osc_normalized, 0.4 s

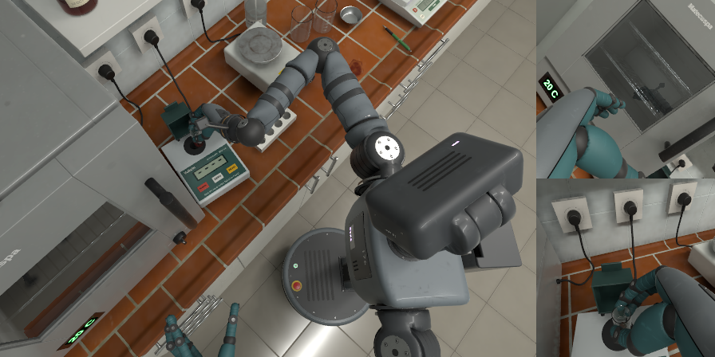R 477 -329 150, 61 11 -79, 17 -99 0, 18, tips 16 28 124, 23 61 125, 6 62 125, -10 42 56, -22 42 51. L 425 116 282, 15 -99 -1, -99 -15 -5, 96, tips 15 12 123, 21 -106 124, 4 -106 125, -13 -107 122, -28 -104 102. Camera 312 89 958, -2 -33 -94, -100 4 1

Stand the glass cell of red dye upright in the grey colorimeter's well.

[0.109, -0.051, -0.107, 0.001, 0.003, -0.048, 0.93, 0.000, 0.000, 0.000, 0.000, 0.000, 0.000, 0.000, 0.000, 0.000, 0.000, 0.000, 0.000, 0.000, 0.000, 0.000, 0.000, 0.003, 0.000, 0.000, 0.000, 0.000, -1.00, 0.000, 0.000, 0.000, 0.000, 0.000, 0.000, 0.000, 0.000, 0.000, 0.000, 0.000, 0.000, 0.000, 0.000, 0.000]
